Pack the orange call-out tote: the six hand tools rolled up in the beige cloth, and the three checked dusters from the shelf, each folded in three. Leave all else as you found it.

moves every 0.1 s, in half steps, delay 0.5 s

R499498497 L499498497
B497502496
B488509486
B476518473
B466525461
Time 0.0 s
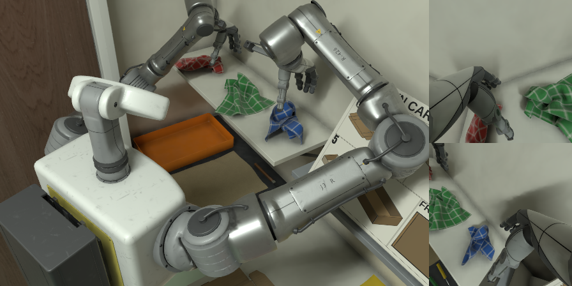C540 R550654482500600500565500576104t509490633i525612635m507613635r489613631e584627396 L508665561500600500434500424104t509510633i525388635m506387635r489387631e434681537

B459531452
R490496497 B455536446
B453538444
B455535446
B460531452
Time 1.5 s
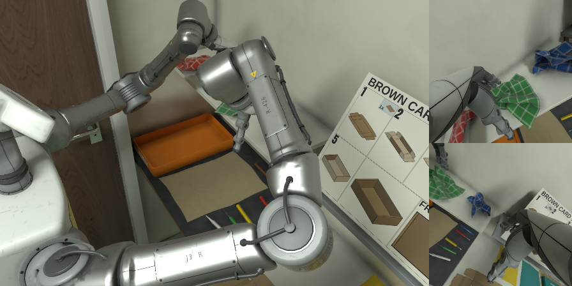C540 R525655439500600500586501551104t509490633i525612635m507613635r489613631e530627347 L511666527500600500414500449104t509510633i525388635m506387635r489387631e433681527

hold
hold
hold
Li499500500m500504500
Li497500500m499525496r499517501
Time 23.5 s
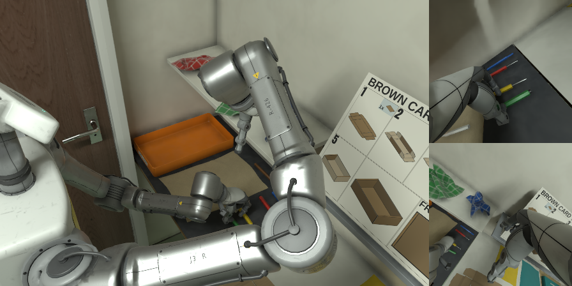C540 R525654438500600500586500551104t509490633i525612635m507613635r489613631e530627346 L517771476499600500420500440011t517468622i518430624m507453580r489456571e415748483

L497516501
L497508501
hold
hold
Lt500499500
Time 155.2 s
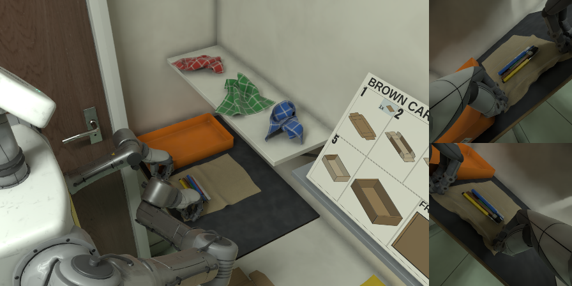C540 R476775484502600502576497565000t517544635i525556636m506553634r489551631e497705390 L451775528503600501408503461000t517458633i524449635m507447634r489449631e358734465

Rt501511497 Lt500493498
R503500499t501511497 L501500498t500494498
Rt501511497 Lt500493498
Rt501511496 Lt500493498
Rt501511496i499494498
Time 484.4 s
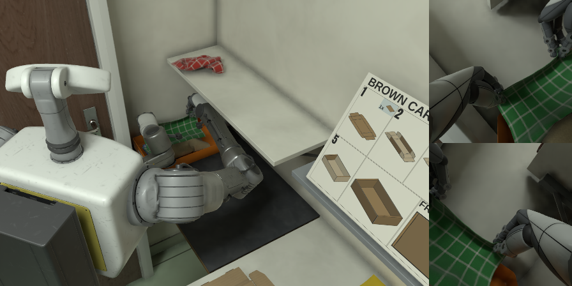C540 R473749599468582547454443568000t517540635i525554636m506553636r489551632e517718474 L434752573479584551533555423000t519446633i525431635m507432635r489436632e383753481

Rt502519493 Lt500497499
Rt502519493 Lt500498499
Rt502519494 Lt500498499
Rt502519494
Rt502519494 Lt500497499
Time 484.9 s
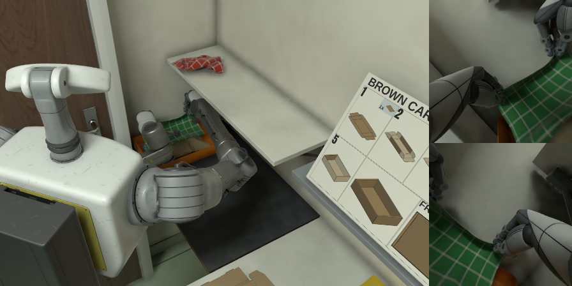C540 R470749603470584545453446570000t517540636i525554636m506553636r489551632e513715478 L432752575480585548533552421000t519446633i525431635m507432635r489436632e380751486

Rt502519493 Lt500497499
Rt502519493 Lt500497499
Rt502519493 Lt500497499
Rt502519494 Lt500497499
Rt502519494 Lt500497499
Rt502519494 Lt500498499
Rt502519493
Rt502519493
Rt502519493 Lt500497499
Rt502519494 Lt500497499
Rt502519494 Lt500497499
Rt502519494 Lt500497499
Rt502519493 Lt500497499
Rt502519493 Lt500497499
Rt502519493 Lt500497499
Rt502519494 Lt500498499
Rt502519494
Rt502519494
Rt502519493 Lt500497499
Rt502519493 Lt500497500
Rt502519493
Rt502519494 Lt500497499
Rt502519494 Lt500498499
Rt502519494 Lt500498499
Rt502519493 Lt500498499
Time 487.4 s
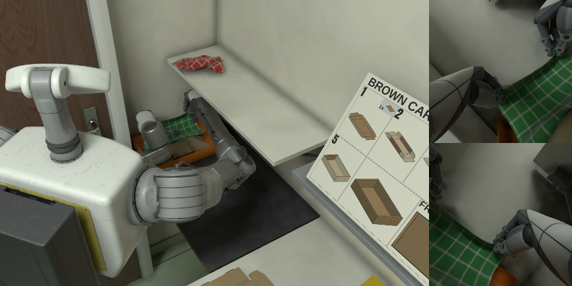C540 R470749603471585544453447571000t517540636i525554636m506553636r489551632e513715478 L432752575480586548533552421000t519446633i525431635m507432635r489436632e380751486

Rt502519493
R500500496t502519493 L499500497
R500504496498500499500t502519494 L499504497t500497499
R498508496497500498500t502519494 L498508499498500499500t500497499
R498510496497500498500t502519494 L498510499t500497499
R499512497497500498500t502519493 L498510499498500499500t500497499
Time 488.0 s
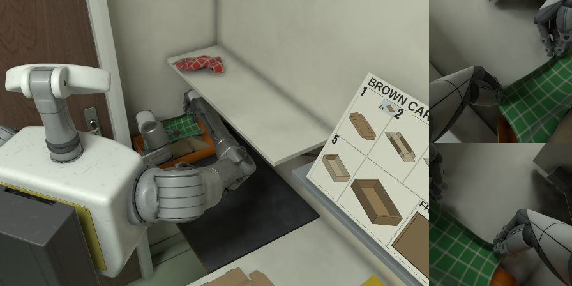C540 R470749603471585544453447571000t517540635i525554636m506553636r489551632e513715478 L432752575480586548533552421000t519446633i525431635m507432635r489436632e380751486

R500512496t502519493 L498510499t500497499
R499510495499502497500t502519493 L499510497t500497499
R499512495t502519494 L499510497t500497499
R499510495500500500500t502519494 L500510496t500497499
R501508494t502519494 L500510496t500497499
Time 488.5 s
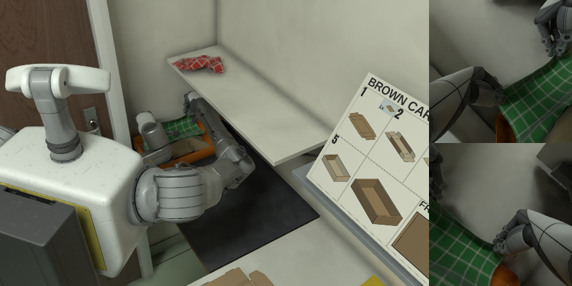C540 R471752603472586542453449572000t517540636i525554636m506553636r489551632e512715479 L432755575481586547533551420000t519446633i525431635m507432635r489436632e380751485

R502508492t502519493 L503508495t500497499
R503508490t502519493 L503508495t500498499
R504506489t502519493 L502506492
R504504489t502519494 L503506490
R504504486502500501500t502519494 L504506489502500501500t500497499
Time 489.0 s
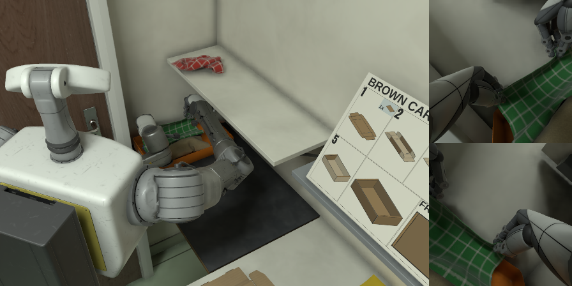C540 R471755603472586542453450572000t517540636i525554636m506553636r489551632e511716478 L432758575481586546533550420000t519446633i525431635m507432635r489436632e380752484

R506504483t502519494 L507506485t500497499
R509504482503500502500t502519493 L508504484503500502500t500497499
R509502482t502519493 L508504484t500497499
R509504482503500502500t502519494 L508504484504500500500t500497499
R506500483503500502500t502519494 L510502483504500500500t500497499
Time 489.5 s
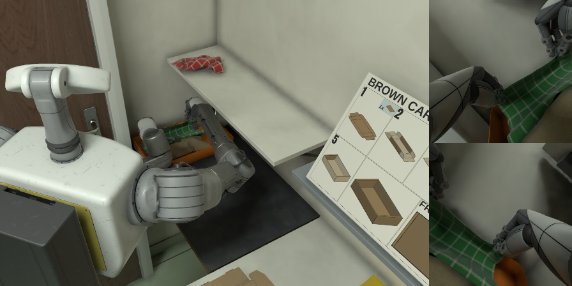C540 R472758601472586542453450572000t517540635i525554636m506553636r489551632e512717477 L433760574481586547533550420000t519446633i525431635m507432635r489436632e380752483

R507500481503500502500t502519494 L510502483503500502500t500497499
R510500480503500502500t502519493 L509502482503500502500t500497499
R510500480503500502500t502519493 L509502482503500502500t500497499
R507500481503500502500t502519494 L509500482503500502500t500498499
R506500483503500502500t502519494 L507500485
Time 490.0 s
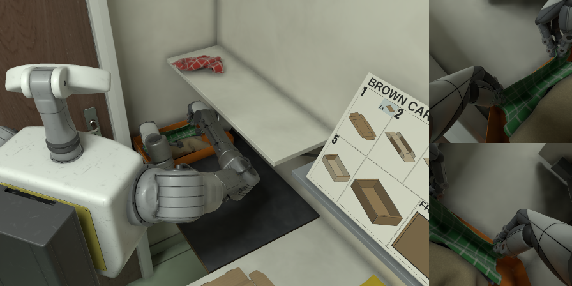C540 R474759597471585545454447571000t517540636i525554636m506553636r489551632e516722471 L436762569480584550533554422000t519446633i525431635m507432635r489436632e381754480

R507500485503500502500t502519494 L505500487503500499500
R504498489t502519493 L503500490t500497499
Rt502519493 L501500494502500501500t500497499
Rt502519494 Lt500497499
Rt502519494 L498498499t500497499
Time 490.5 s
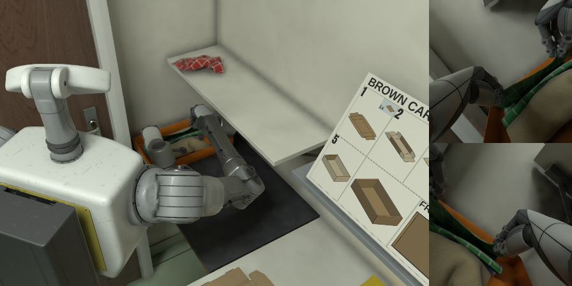C540 R477760592469583547455444569000t517540636i525554636m506553636r489551632e520725466 L438762565478583552532556424000t519446633i525431635m507432635r489436632e382755478

Rt502519494 Lt500497499
Rt502519493 Lt500497499
Rt502519493 Lt500498499
Rt502519494
Rt502519494
Rt502519494 Lt500497499
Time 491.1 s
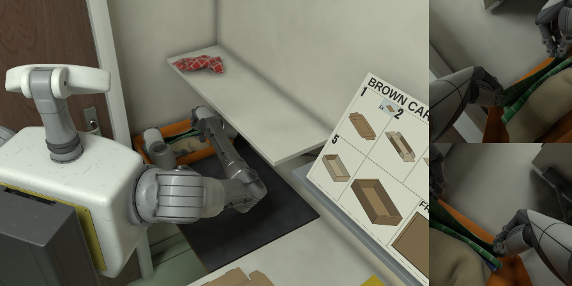C540 R477760591469582548455443569000t517540636i525554636m506553636r489551632e521726465 L439763564478582553531558424000t519446633i525431635m507432635r489436632e382755477

Rt502519493 Lt500497499
Rt502519493 Lt500497499
Rt502519494 Lt500497499
Rt502519494 Lt500497499
Rt502519494 Lt500498499
Rt502519493
Rt502519493
Rt502519494 Lt500497499
Rt502519494 Lt500497499
Rt502519494 Lt500497499
Rt502519493 Lt500497499
Rt502519493 Lt500497499
Rt502519494 Lt500497499
Rt502519494 Lt500498499
Rt502519494
Rt502519493
Rt502519493 Lt500497499
Rt502519494 Lt500497500
Rt502519494
Rt502519494 Lt500497499
Rt502519493 Lt500498499
Rt502519493 Lt500498499
Rt502519494
Rt502519494 Lt500497499
Rt502519494 Lt500497499
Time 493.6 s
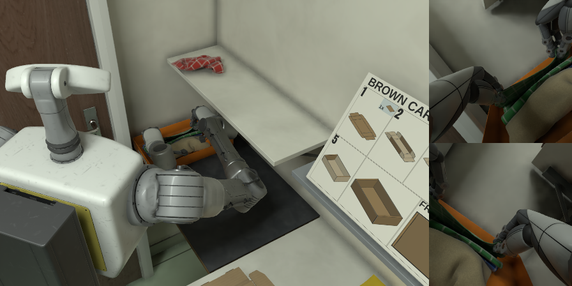C540 R477760591469582548455443569000t517540636i525554636m506553636r489551632e521726465 L439763564478582553531558424000t519445634i525431635m507432635r489436632e382755477

Rt502519493 Lt500497499
Rt502519493 Lt500498499
Rt502519494
Rt502519494
Rt502518494i498490496m500495497r500501500 Lt500499499m500499500r500499500
R499498497498500499500t501508496i500499499m500503498r500508500 L498496499498500499500t498507501i500501500m500498500r500497500
Rt499496498i500511500m500511499r500514501 L500492500497500498500t497519502i500498501m500497501r500494500
R499496495497500498500t498489499i500515500m500516499r500515500 L501490503497500498500t497520501i500497501m500497501r500493500
R500496493497500498500t498486500i500518500m500514500r500509499 L501492503497500498500t497517500
R501496494495500497500t499491501i500509500m500509501r500509499 L499492502497500498500
R501496494495500497500t500497500r500506500 L499492502494500499500i500499500e502494513
R499496495498500496500m500501500 L499490502494500499500
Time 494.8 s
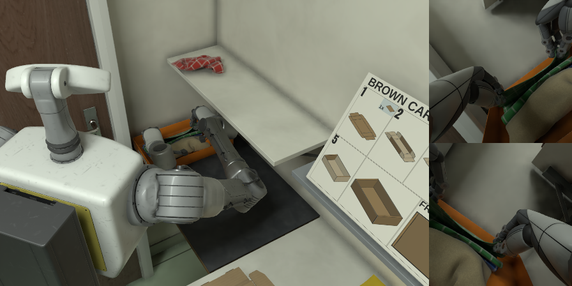C540 R478760591469582547455443569000t517541635i525556636m507555635r489555632e521726465 L439762564478582552532557424002t519449634i525432635m507431635r489434632e382755477

R500496493498500496500i500499500 L500492500497500498500t500501500
R502496489495500497500 L500492496497500498500
R505494487495500497500 L503494490495500497500
R507494485495500497500 L507494485495500497500
R508494484495500497500 L509496482495500497500
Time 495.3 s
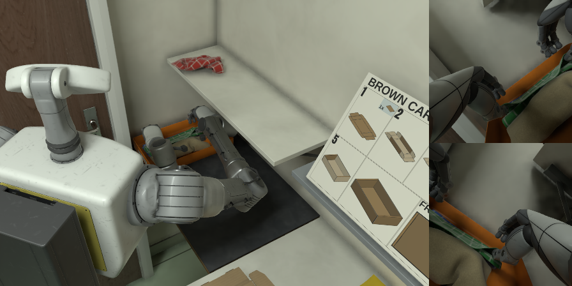C540 R478760590471585544454447571027t515529634i525572636m507572636r489572631e521726465 L439761565480585549532553421025t515470634i525429635m507428636r489428632e383754479

R509494482 L510494480
R508492479498498499500 L510492480
R511490478 L510490480
R512484477 L510486480
R513480475502500501500 L512480479
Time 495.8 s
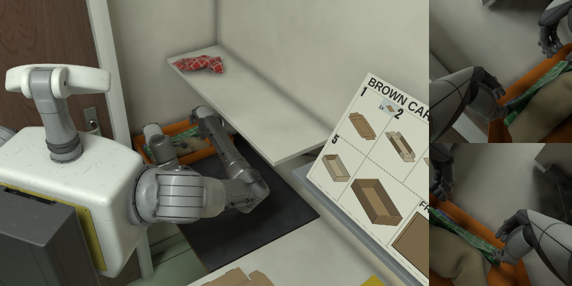C540 R480759587473588540452452573026t515529634i525572636m506571635r489572631e523726463 L440759563482587545534548419025t515470634i525428635m507428636r489428632e385754478

R513476475503500502500 L511476478
R511474478503500502500 L510474480
R507474481505500503500 L508474484
R506474483505500503500 L507472485
R507472485507500504500 L505472487503502502500
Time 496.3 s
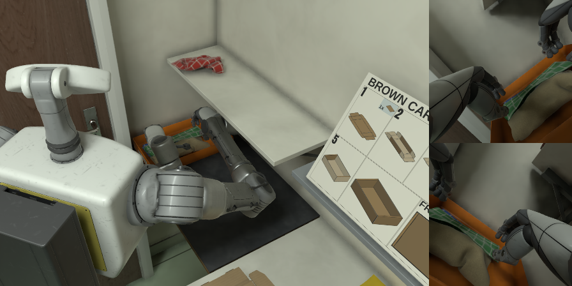C540 R482757583474588539451453574026t515529634i525572636m506571635r489572631e527726460 L443758558482588544534548419025t515470634i525428635m507428636r489428632e387754476

R505470487506500506500 L504472489507504504500
R505472487506500506500 L502472489507504504500
R503476488507500504500 L501476491506504501500
R501484491505500503500 L500484496504502500500e496496511
R498490496 L499492497
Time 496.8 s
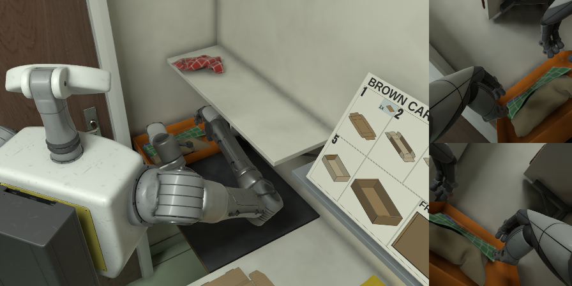C540 R486750577472586543453448572026t515529634i525572636m506572635r489572631e533728453 L446750554482588544534548419026t515470634i525428635m507428636r489428632e391753475

hold
R498498499
hold
R499498495499500502500t500497500i500503499m500503500r500503500 L498496499502502501500t500502500i500498500m500498500r500498500
R497500486494500506500i500504499m500504500r500504500 L502494501502506501500t499503500i500497500m500497500r500497500
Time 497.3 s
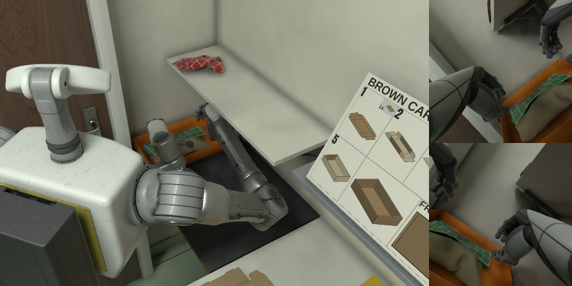C540 R487745575469582548455443569026t515529634i525572636m506572635r489572631e535729450 L447745552482585549530553420026t515470634i525428635m507428636r489428632e391753477

R497504477489502510500i500503500 L503490502502510501500
R500506469484504511500 L505488503502514501500
R498506464482504515500t500499500 L507488504503516499500
R498504461481506516500 L507486504503516499500
R499504460483506518500 L507486504504518500500
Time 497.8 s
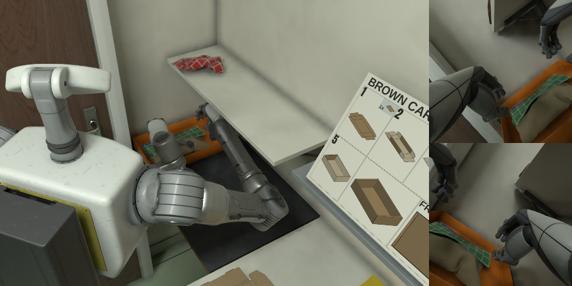C540 R487744574467582546457443570030t515527634i525574635m507574635r489575631e535729449 L447744552482584550528553420029t515472634i525427635m507427636r489426632e390753477

R499502460483506518500 L509484505504518500500
R501502456481508519500 L509484505504518500500
R503500453482510522500 L509484505504518500500
R503500448481510524500 L507484504504516500500e479496520
R504500446478512524500 L505482503505514499500e477492526
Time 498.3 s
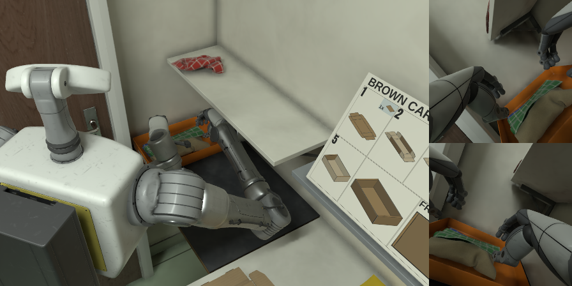C540 R487746564457583535468449580033t515526634i525575635m507575635r489576631e536732443 L450741554489583555516556418031t515473634i525425636m507426636r489425632e386753479

R503500444477514526500 L504484505505514499500e474490528
R504500442479514527500 L503484507507514500500e472488532
R505500440480512525500 L502482508508512498500e473486530
R507502441480510525500 L504480509508512498500
R508502444479508527500 L503478511510514499500
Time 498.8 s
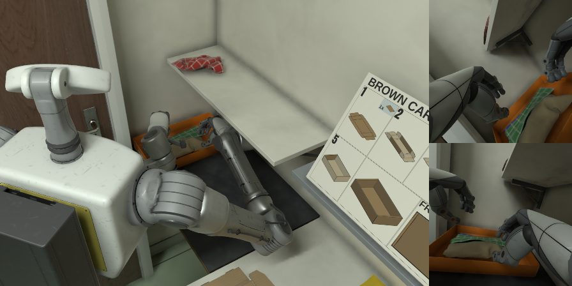C540 R487747551443578526486460590033t515526634i525575635m507575635r489576631e537738431 L453737555497581559503559419031t515473634i525425636m507425636r489425632e381752484

R508502449483508529500 L500478512511514497500e479498508
R508500451485506528500 L499480513511512497500e480500502
R510496452487506530500 L500480512511512497500
R510490452489504533500 L500480512511512497500
R508490451490504536500 L498482511510510499500
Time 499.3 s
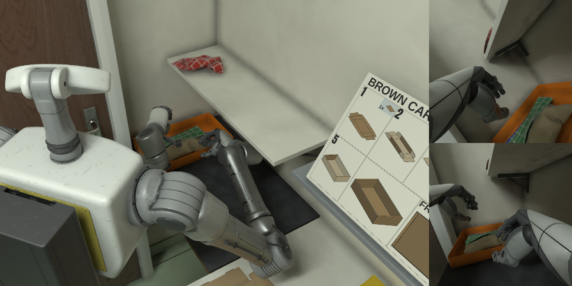C540 R488747537429568520503475597033t515526634i525575635m507575635r489576631e536742419 L455733558504577564495564423031t515473634i525425636m507425636r489425632e375750489

R509488454493504535500 L498484511510510499500
R510486457494504534500 L498484508510510499500
R508486463494504529500 L498486508508508498500
R504488470495504525500 L499488506505506499500
R502490480497502517500 L498492503505504499500
